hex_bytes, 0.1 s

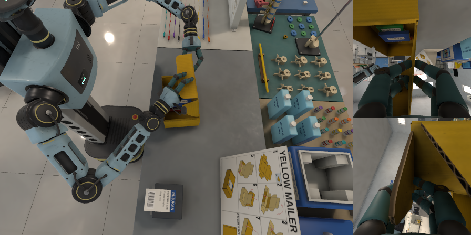R 37 593 420, 65 -15 75, 21 98 1, 0, tips 19 -5 130, 19 8 130, -19 4 129, -19 -8 131. L 66 661 523, 7 49 -87, 100 -5 5, 0, tips 19 10 129, 19 -6 128, -19 -11 129, -19 8 128. Base. Camera 825, -1 92 40, 100 1 0

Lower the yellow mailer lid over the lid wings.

8157DC80C6BD7FB95FFFF80078E8338008C18678008A684D800719873802804803800800800FFF800800800800800800800800800800800800800800800
